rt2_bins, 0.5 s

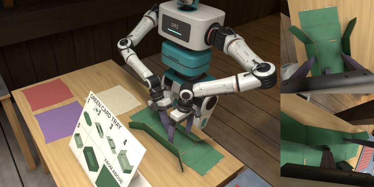R 376 233 16, 0 50 -86, -4 86 50, 0. L 379 313 38, 4 0 -100, 100 5 4, 112. Base. Camera 1053 871 920, -50 -64 -59, -79 62 0

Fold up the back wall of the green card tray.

0 128 128 128 128 128 128 255 128 128 128 128 128 128 36 128 128 128
